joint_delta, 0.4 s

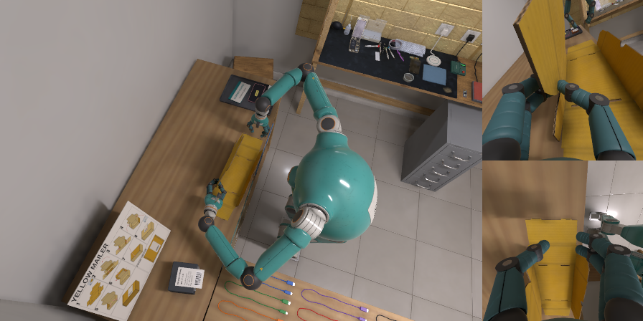R joints 94 83 -63 127 96 -87 -113, 410 -233 97, 1 1 -100, -100 0 -1, 40, tips 0 -29 146, 12 29 147, -12 28 147. L joints 46 61 -25 101 131 -52 -8, 496 116 88, 11 -96 -25, -91 0 -41, 0, tips 0 -1 141, 12 -16 144, -12 -14 145. Torso joints 404. Base. Camera 244 689 1510, 12 -45 -88, -94 -33 4

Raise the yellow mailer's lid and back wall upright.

R532378495570479471690500t500500500i500500500m500500500 L569495458428532450628500t500480486i500517493m500522490 B500500500
